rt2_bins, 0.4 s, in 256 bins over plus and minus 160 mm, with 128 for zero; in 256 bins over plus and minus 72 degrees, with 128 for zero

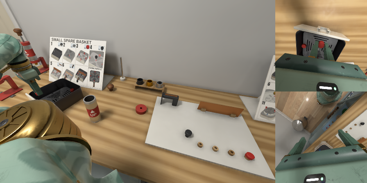R 346 -222 349, 0 0 -100, 0 100 0, 110. L 46 712 110, 1 -1 -100, -33 94 -1, 19. Base. Head 52 37. Camera 144 68 449, 49 62 -61, 78 -62 0

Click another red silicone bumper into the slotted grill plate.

0 128 128 128 128 128 128 0 127 129 92 128 128 128 254 128 128 128 128 128
